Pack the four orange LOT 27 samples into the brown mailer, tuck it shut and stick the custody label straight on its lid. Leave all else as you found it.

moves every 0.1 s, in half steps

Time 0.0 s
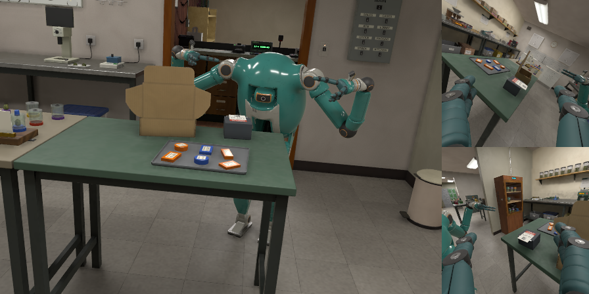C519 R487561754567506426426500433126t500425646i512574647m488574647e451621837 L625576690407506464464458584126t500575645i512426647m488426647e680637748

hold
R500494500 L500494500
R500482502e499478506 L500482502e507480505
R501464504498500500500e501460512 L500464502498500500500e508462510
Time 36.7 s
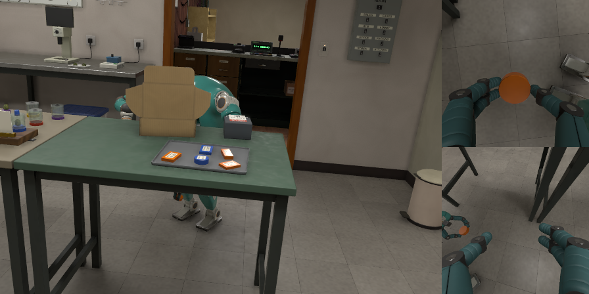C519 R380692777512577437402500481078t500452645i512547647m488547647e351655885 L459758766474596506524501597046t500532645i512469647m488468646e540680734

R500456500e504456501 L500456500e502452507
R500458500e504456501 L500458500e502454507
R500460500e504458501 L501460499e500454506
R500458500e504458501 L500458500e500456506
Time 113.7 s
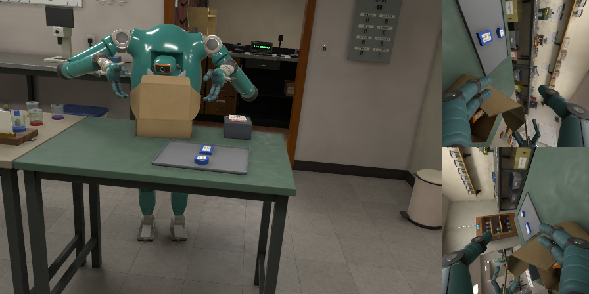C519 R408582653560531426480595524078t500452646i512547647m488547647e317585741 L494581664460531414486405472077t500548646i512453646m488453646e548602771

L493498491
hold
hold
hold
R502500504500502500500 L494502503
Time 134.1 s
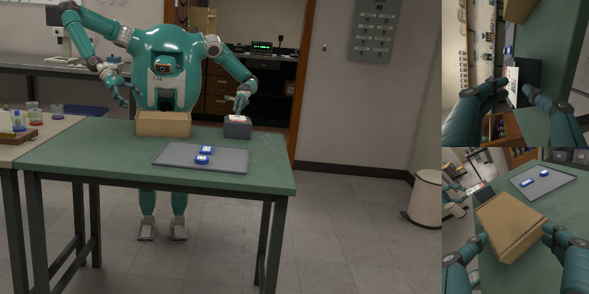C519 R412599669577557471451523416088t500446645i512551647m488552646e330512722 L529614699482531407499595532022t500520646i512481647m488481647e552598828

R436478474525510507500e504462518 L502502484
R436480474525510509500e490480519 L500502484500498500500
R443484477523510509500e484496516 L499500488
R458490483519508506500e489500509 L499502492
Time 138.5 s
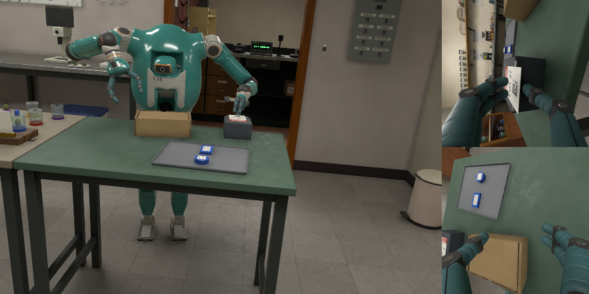C519 R413588640542587474410539483088t500446645i512552647m488552646e341557709 L530615696482531406499595532022t500520646i512481647m488481647e552600825

R465502543531494492500e493530511
R466500538527494493500e493526509
R470498536523494493500e493524509
R472496532519494494500e493518509
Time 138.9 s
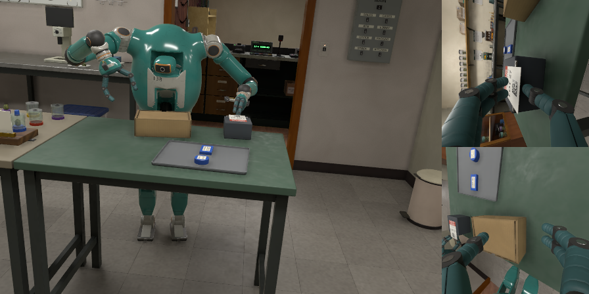C519 R406588649549587493413548487088t500446645i512552647m488552646e339563711 L530615696482531407499595532022t500520646i512481647m488481647e552600825

R477494527515494492500e497514506
R482498520511494495500e497512504
R490498513508496497500e498508502
R495500507506498497500
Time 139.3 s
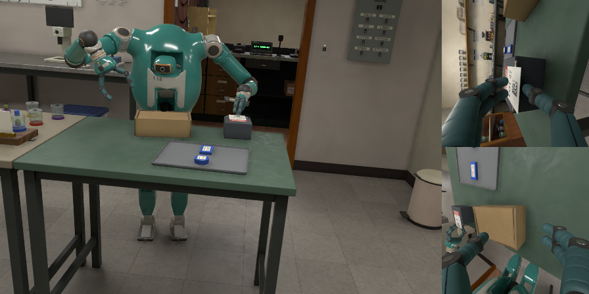C519 R402588654552585503416552488088t500446645i512552647m488552646e338566713 L530615696482531407499595532022t500520646i512481647m488481647e552600825

hold
hold
R500500500
hold
Rt500505500i500497499m500495500 Lt500495500i500506500m500505500
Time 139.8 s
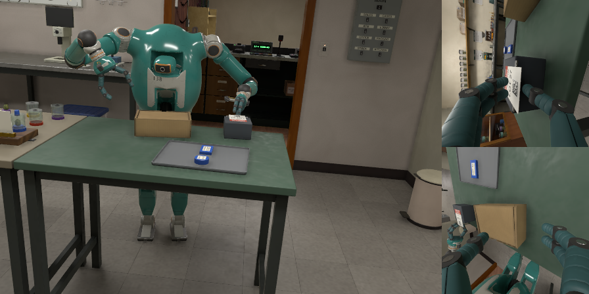C519 R402587655553585504416553489088t500446645i512552647m488552646e338566713 L530615696482531407499595532022t500520646i512481647m488481647e552600825

Ri500496499 Lm500506500
Rt500503500i500499500m500498500 Lt500495500i500507500m500506500
Rt500505501i500497501m500497501 Lt500495500i500507500m500506500
Rt500498500i500498500m500499500 Lt500495500i500507500m500506500
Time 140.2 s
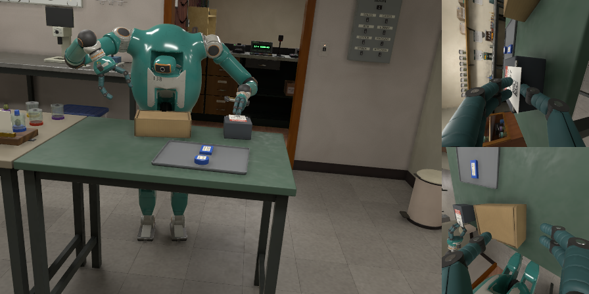C519 R402587655553585504416553489078t500452645i512548647m488548647e338566713 L530615696482531406499595532008t500513646i512489647m488488647e552600825

Rt500502500i500495500m500496500 Lt500495500i500507499m500506500
Rt500500499i500499500m500499500 Lt500495500i500506499m500506500
Rt500501500i500501500 Lt500495500m500505500
Rm500501500 Lt500498499i500502499m500502499
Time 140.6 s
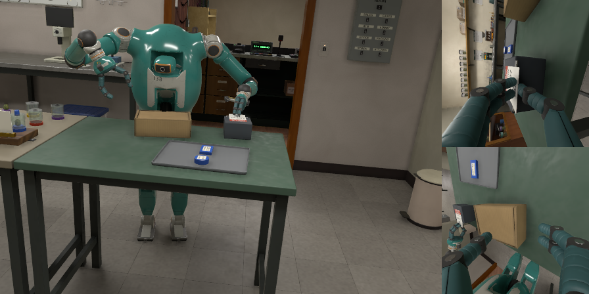C519 R402587655553585504416553489077t500452645i512546647m488546647e338566713 L530615696482531406499595531000t500509646i512494647m488493648e552600825

Lt500496497i500504498m500504497
Lt500495497m500505497
Lt500494498i500505499
Li500504498
hold
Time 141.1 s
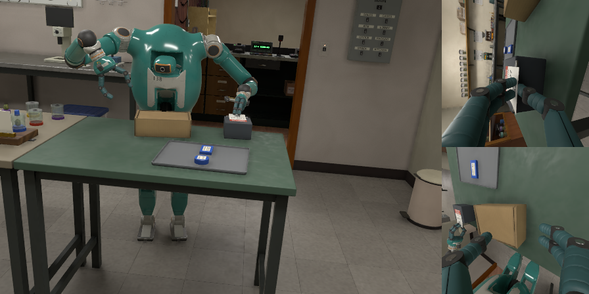C519 R402587655553585504416553489077t500452645i512547646m488547647e338566713 L530615696482531406499595531000t500509645i512495647m488493647e552600825

R500500500500500502500 Li500505498m500505498
hold
hold
L500498500
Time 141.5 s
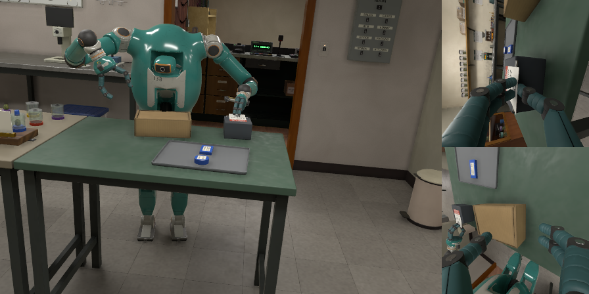C519 R402587655552585504416553489077t500452645i512547646m488547647e338566713 L530615696482531406499595531000t500508646i512495647m488493647e552600825

L500494500
L500484500
L500474498
L498462498
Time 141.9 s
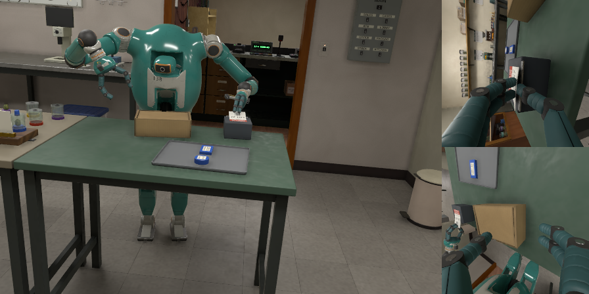C519 R402587655552585504416553489077t500452645i512547646m488547647e338566713 L530612695482531407499595532000t500508646i512495647m488494646e553600824

L496456497
L493448493
L489442489
L476444485
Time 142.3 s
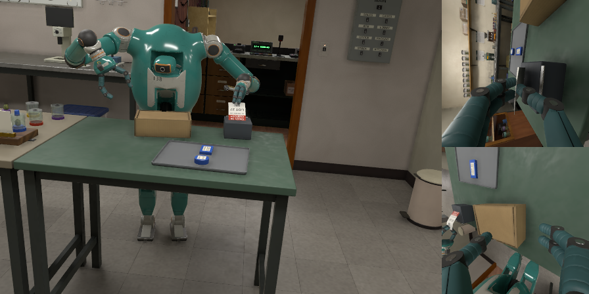C519 R402587655552585504416553489077t500452645i512547646m488547647e338566713 L528601694483531406499595531000t500508646i512495647m488494646e555599820

L462454483
L439470481
L419486480500498500500
L405496477502496500500
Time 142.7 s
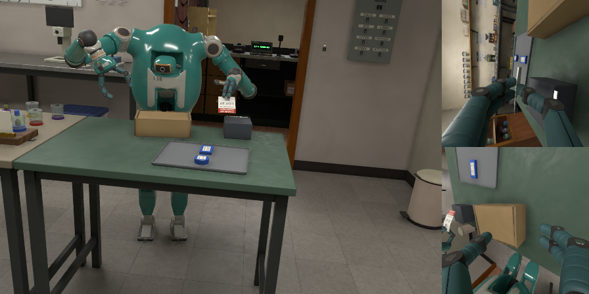C519 R402587655552585504416552489077t500452645i512547646m488547647e338566713 L513594689484531406498595532000t500508646i512495647m488494646e550606809

L400498476
L398498474502498500500
L400500476502496500500
L398500476502496500500t500495497m500503499
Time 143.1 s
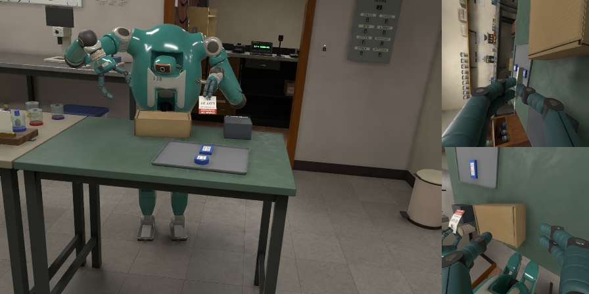C519 R402587655552585504416552489077t500452645i512547646m488547647e338566713 L492594684486532406497594533000t500508646i512495647m488494647e534618792

L398500476502498500500
L400500476502498500500
L400500476502498500500
L400500476502496500500
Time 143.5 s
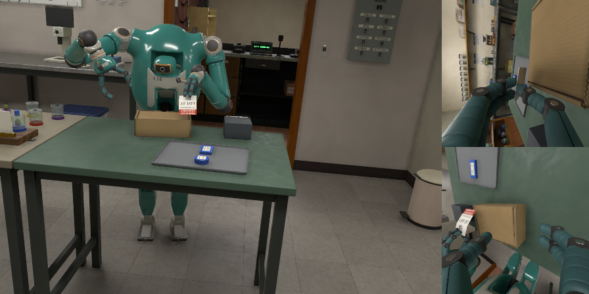C519 R402587655552585504416552489077t500452645i512547646m488547647e338566713 L470594679488534407497594534000t500508645i512495647m488494647e515623778

L400500476502496502500
R502500500 L405502477502498502500
R510502499 L413506480502498500500e433494466
R530504496 L436516488
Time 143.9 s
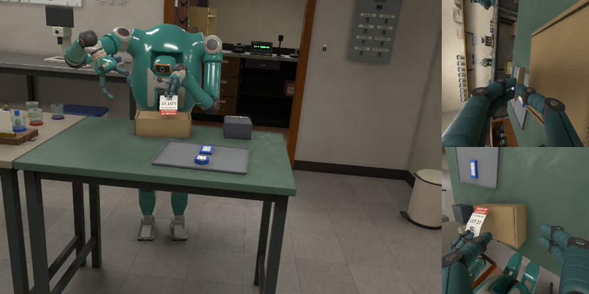C519 R403588654552585504416553489078t500452645i512547646m488547647e338566712 L450594674490535407496593535000t500508645i512495647m488494647e498623769

R548506496 L459526497
R564510498 L481532508
R573512503 L494532515
R575514505 L500534516
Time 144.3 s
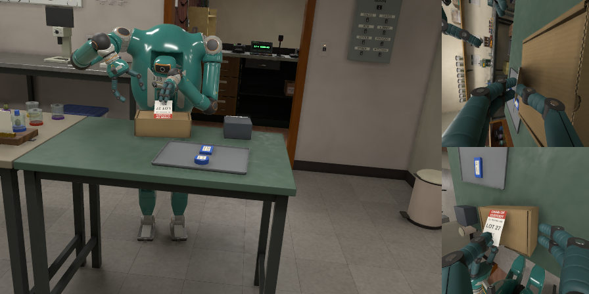C519 R417590654552585505416552489078t500452645i512547646m488547647e346567709 L446601676490535407496593535000t500508645i512495647m488494647e495625773

R571514507 L500530516
R561514509 L498526514
R551514508 L497522512
R537512506 L499516506
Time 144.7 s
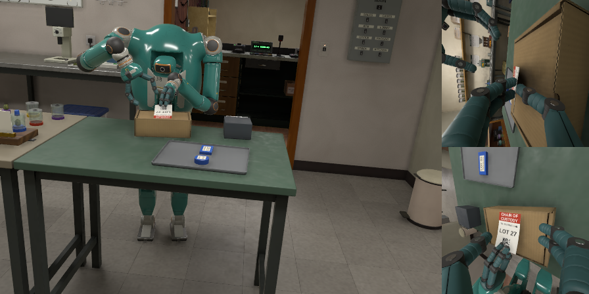C519 R430593656552585505416552489078t500452645i512547646m488547647e354568707 L446606679490535407496593535000t500508645i512495647m488494647e496626778

R523506503 L500510504
R510502501 L500504502
hold
hold
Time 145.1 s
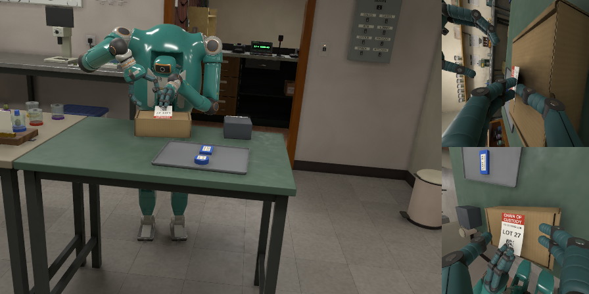C519 R432594656552585504416552489078t500452645i512547646m488547647e355569706 L446607679490535407496593535000t500508645i512495647m488494647e496627779

R525504505
R554510512
R587516518e556514493
R599520522e568516494
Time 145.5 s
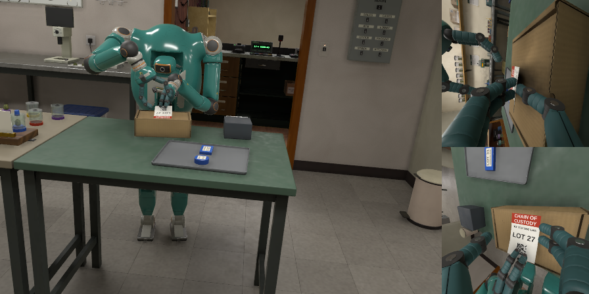C519 R445596659552585505416552489078t500452645i512547646m488547647e362570705 L446607679490535407496593535000t500508645i512495647m488494647e496627779

R587526520e558514497
R560528513498500498500e538512501
R529534507
R508536503 Lt500495498i500506497
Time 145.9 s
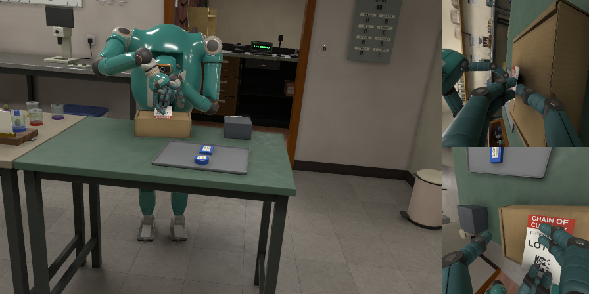C519 R456603661552585504416553489078t500452645i512547646m488547647e371573705 L446607679490535407496593535000t500508645i512495647m488494647e496626779

R500532500
R500522500
hold
Rm500504500
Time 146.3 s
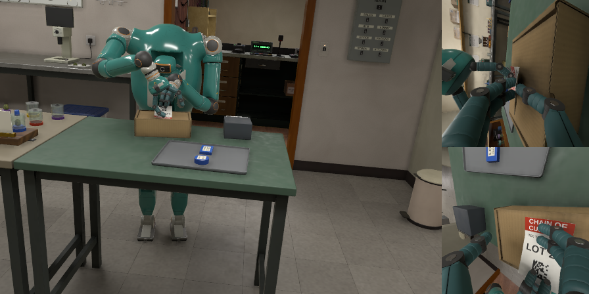C519 R456605661552585504416552488075t500452645i512545646m488543646e371574706 L446607679490535407496593535000t500509645i512495647m488494646e496626779

Rm500505501
Ri500503501m500506501
R500508502m500507501
R500498502i500504501
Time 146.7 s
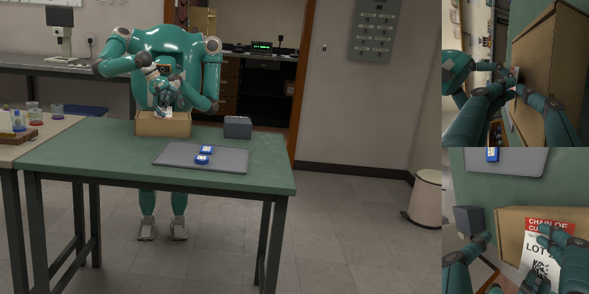C519 R456605661552585504415552488075t500452645i512545647m488544646e371574706 L446607679490535407496593535000t500508645i512495647m488494646e496626779

R496486500m500508501
R473486495i500504500m500508500
R453494492i500501500m500504500 L500500498
R461514493i500499499m500498499
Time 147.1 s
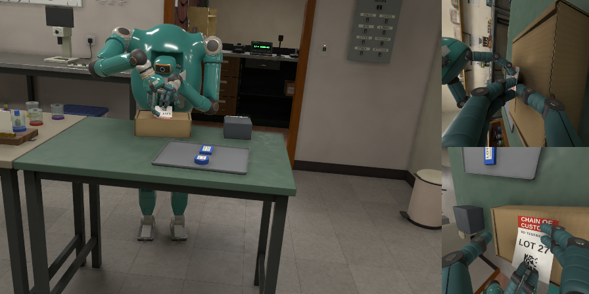C519 R451603660552585504416552489081t500452645i512549647m488551647e367574706 L446607679490535407496593535000t500508645i512495646m488494646e496627779

R486522498i500498500m500496500 L500502498
R502504500
R514488502 L502502498
R553486508 Lm500501500
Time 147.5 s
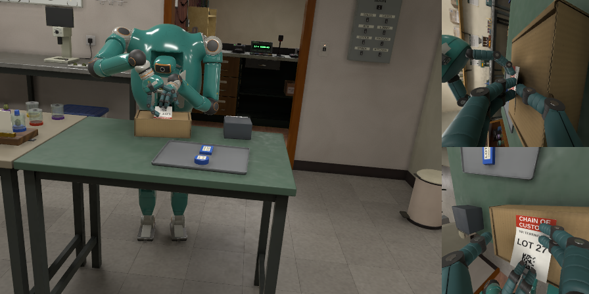C519 R451603660552585504416553489078t500452645i512547647m488547647e367574706 L446608679490535407496593535000t500508645i512495646m488494646e496627779

R582496510
R563514508
R523522503 L500500498
R498504500500500500500
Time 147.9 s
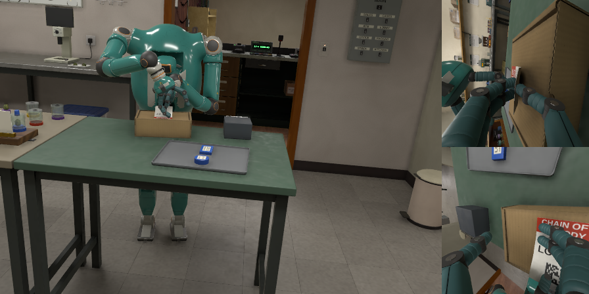C519 R462605661552585504416552488076t500452645i512546647m488545647e376573705 L446607679490535407496593535000t500508645i512495647m488494647e497626779

R491488505m500502500 L498500498t500496499i500505498
R472488522m500503500 L502498498t500499500i500502500m500501500
R456498534e447526514 L502494500t500501500i500499500m500499500
R463516527 L498494500t500502500i500497500m500498500
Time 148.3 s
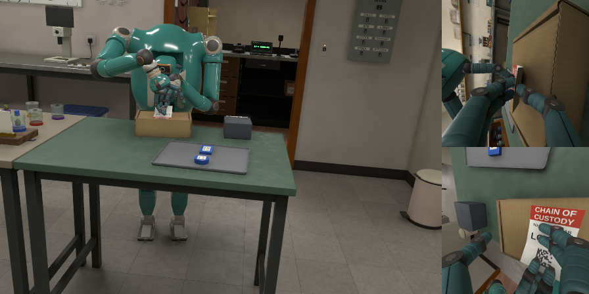C519 R455604666552585504416552488077t500452645i512546647m488546647e369575706 L446607679490535407496593535000t500510646i512494647m488493647e496626779

R485526510 L498496500t500503500i500496500m500496500
R500524500 L502498500t500504499i500496499m500495499
R502520500 Lt500507499i500491500m500491500
Ri500503500m500506500 Lt500507499i500492500
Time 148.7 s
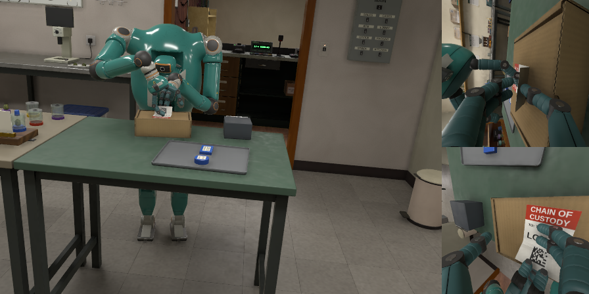C519 R454606667552585504415552488074t500452645i512543646m488542646e367577707 L446606679490535407496593535014t500518646i512487647m488487647e496626778

Lt500506499m500495500
Ri500506501m500509501 L498500504
R504514500m500510501 L499500508
Ri500507501m500511501 L497500512
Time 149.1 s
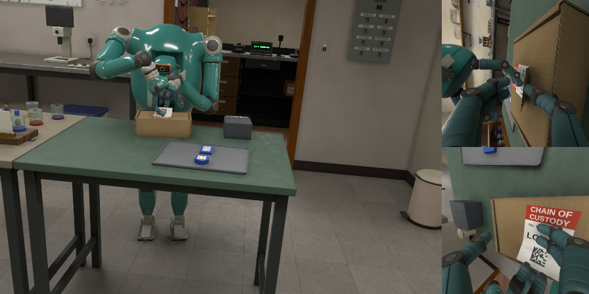C519 R454606667552586504415552488074t500452645i512544646m488542646e367577707 L446606680491535407496593535023t500523646i512483647m488483647e496626779

Ri500508501m500511501 L498500514t500499499e503504506
Rm500512500 L496502519t500497499e505504507
Ri500509501m500513500 L496502521502504502500t500496499
Ri500510501m500514500 L495500523502506502500t500496499
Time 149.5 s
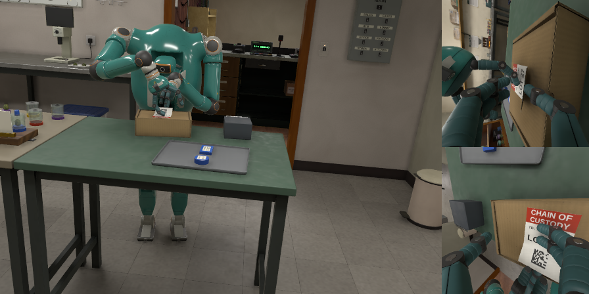C519 R455606667551586504415552489074t500452645i512543646m488543646e368577707 L446607683489536407496593536022t500523646i512483647m488483647e497627780

Ri500511500m500514500 L496500521500506500500t500496499
Rm500514500 L496500515t500495498
Ri500512500m500515500 Lt500495498
Lt500495498
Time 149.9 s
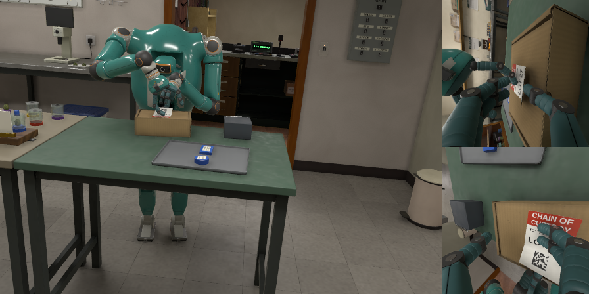C519 R455605667551586504415552489076t500452645i512545646m488545646e368577707 L446607685488535407497593536021t500521646i512483647m488483647e499627782

Ri500512500m500515500 Lt500495498
Ri500513500m500515500
Rm500516500 L497496506500502500500t500495498
Ri500513500 L497496510500504500500
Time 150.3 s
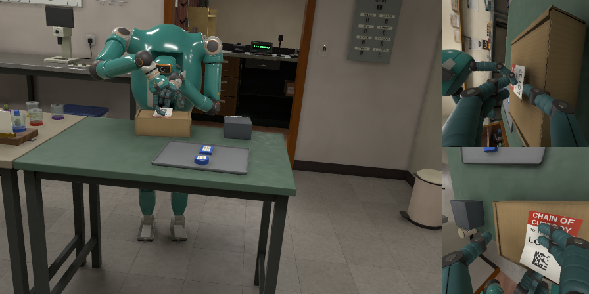C519 R455605667552586504415552489076t500452645i512545647m488546647e368577707 L446607685487536407497593536020t500521646i512483647m488483647e499627782

L497496512500506502500
Ri500513499m500516499 L498496514500506502500t500494497
L496496515500506500500
Ri500513499m500516499 L496496515500506500500
